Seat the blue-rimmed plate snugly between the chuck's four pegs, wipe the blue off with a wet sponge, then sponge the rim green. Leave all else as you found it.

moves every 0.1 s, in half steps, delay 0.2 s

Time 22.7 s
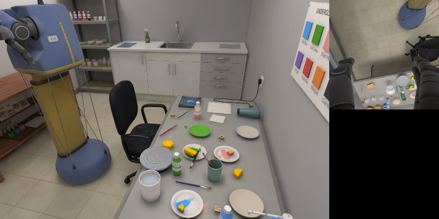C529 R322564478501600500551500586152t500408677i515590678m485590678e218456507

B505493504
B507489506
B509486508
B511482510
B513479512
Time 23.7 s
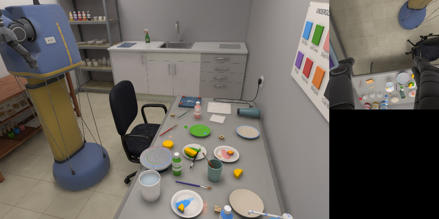C529 R336564463501600500545500589152t500408677i515590678m485590678e228456486

B524463521
B526461522
B526460523
B527458524
B528456525
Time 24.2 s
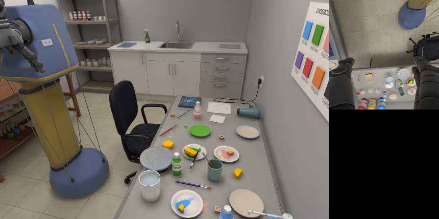C529 R354564445501600500538500593152t500408677i515590678m485590678e244456461

B529455525
B529455526
B530455526
B530454526
B530454526
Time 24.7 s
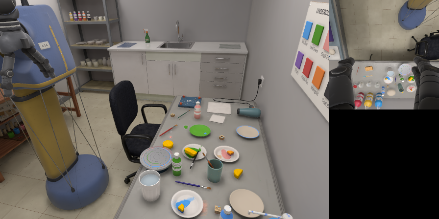C529 R377564426501600500529500596152t500408677i515590678m485590678e266456432

B530455526
B530455526
B528457525
B527457524
B526459523
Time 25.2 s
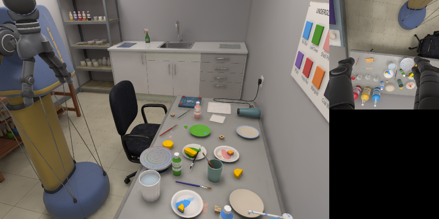C529 R403564408501600500519500598152t500408677i515590678m485590678e292456403

B526461523
B525462522
B523464520
B521466519
B520469518
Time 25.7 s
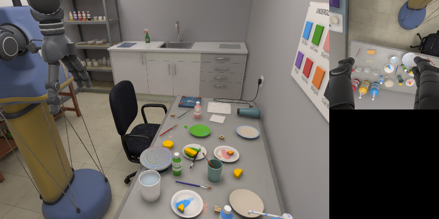C529 R427564396501600500511500599152t500408677i515590678m485590678e317456380

B518472516
B516475514
B514478512
B512481511
B510484509
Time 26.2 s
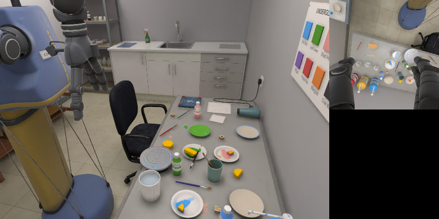C529 R444564387501600500505500600152t500408677i515590678m485590678e337456365

B508488507
B505491505
B503495503
hold
hold
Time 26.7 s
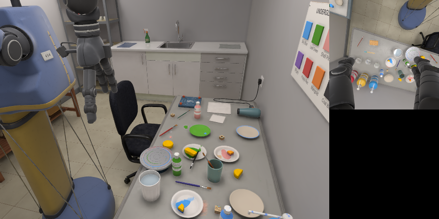C529 R453564384501600500502500600152t500408677i515590678m485590678e346456358

hold
hold
hold
B500500501
B501499505
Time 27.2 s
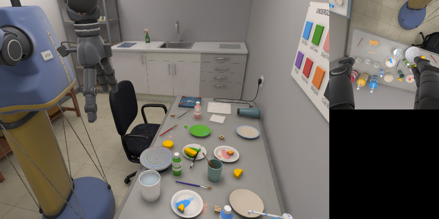C529 R453564384501600500502500600152t500408677i515590678m485590678e347456357

B503498513
R498496504 B506497521
B508495529
B509494537
B511493545
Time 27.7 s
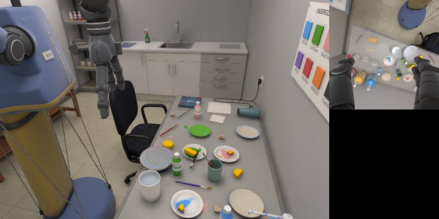C529 R461564390501600500497500600152t500408677i515590678m485590678e355456358

B513493551
B515492557
B517491563
B518490569
B519489573
